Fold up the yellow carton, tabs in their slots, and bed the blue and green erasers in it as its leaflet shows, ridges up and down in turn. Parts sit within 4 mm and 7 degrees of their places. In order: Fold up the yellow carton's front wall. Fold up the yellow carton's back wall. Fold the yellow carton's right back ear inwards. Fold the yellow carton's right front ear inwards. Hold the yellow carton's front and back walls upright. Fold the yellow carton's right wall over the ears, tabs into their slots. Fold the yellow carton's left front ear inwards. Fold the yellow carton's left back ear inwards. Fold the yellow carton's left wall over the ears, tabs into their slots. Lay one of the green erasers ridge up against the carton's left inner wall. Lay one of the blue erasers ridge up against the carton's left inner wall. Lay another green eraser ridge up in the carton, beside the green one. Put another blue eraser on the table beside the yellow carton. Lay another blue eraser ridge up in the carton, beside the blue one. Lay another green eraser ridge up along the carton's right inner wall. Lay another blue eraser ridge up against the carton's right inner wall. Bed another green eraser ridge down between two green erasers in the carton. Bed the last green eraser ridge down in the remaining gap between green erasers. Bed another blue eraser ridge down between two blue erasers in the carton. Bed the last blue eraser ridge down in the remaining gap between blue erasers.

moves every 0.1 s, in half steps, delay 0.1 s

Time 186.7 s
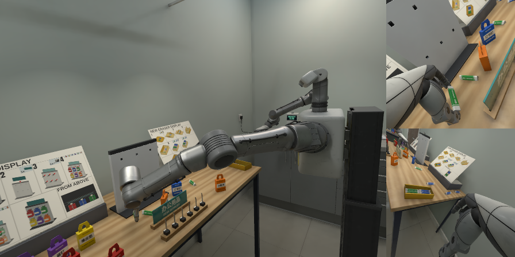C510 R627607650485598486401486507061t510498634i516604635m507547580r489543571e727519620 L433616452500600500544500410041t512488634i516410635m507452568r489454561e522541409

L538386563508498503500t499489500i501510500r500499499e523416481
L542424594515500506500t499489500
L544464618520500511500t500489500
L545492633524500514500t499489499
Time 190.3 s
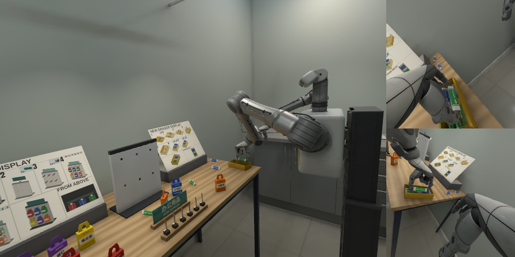C510 R627607650485598486401485507061t510498634i516604635m507547580r489543571e727519620 L583624606500600500570500428041t512488634i517409636m507451568r489453560e563517528

Lt499490499
Lt499490499
Lt499490499
L498508498t499490499
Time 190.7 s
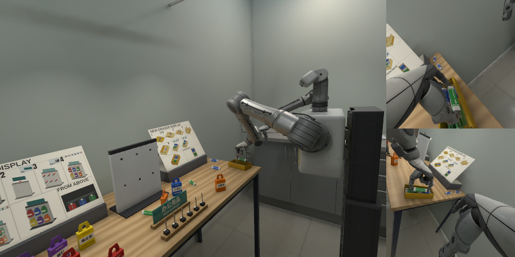C510 R627607650485598486401485507061t510498634i516604635m507547580r489543571e727519620 L583624606500600500570500428041t512488634i517409636m507451568r489453560e562517527

L497530495t499490499
L497544495t499490499
L499540496t499490499
L499530496t499490499e506526511
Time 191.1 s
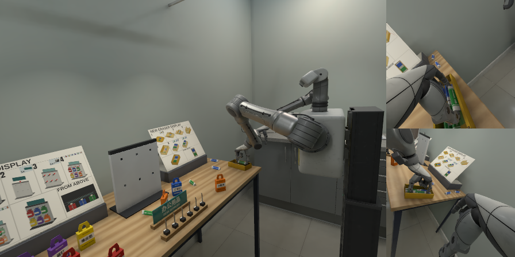C510 R627607650485598486401485507061t510498634i516604635m507547580r489543571e727519620 L582631606500600500570500428041t512488634i517409636m507451568r489453560e561524529

L499520496t499490499e507518509
L500510498t499490499
Lt499490499
Lt499489499
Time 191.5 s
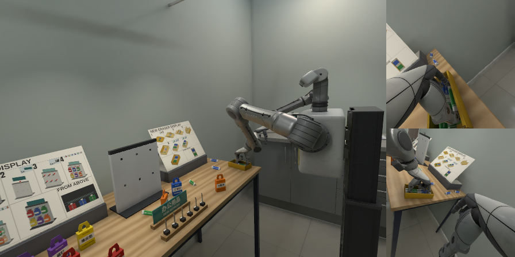C510 R627607650485598486401485507061t510498634i516604635m507547580r489543571e727519620 L582634606500600500570500428041t512488634i517410636m507451568r489453560e562526530

Lt499489500
Lt499489500
Lt499494500i500506500
Lt500499500i500501500
L501498496t500500499i500499500
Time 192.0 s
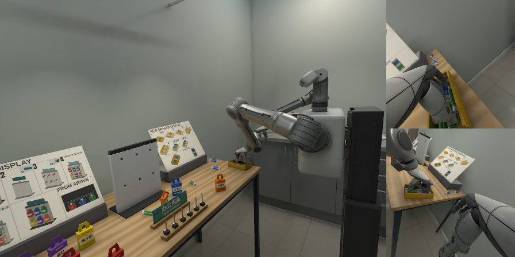C510 R627607650485598486401485507061t510498634i516604635m507547580r489543571e727519620 L582634606500600500570500428042t512489634i516409636m507451568r489453560e562526530

Lt500500499
Lt500500499i500499500
Lt500501500i500499500
Lt499504500i500496500
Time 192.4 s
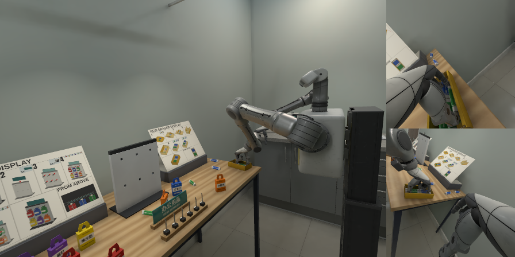C510 R627607650485598486401485507061t510498634i516604635m507547580r489543571e727519620 L582634606500600500570500428045t512491633i516407636m507451568r489453560e562525530

Lt499504501i500495500
Lt499502500
Li500499500m500501504r500502504
L500496498494500497500m500501506r500501505
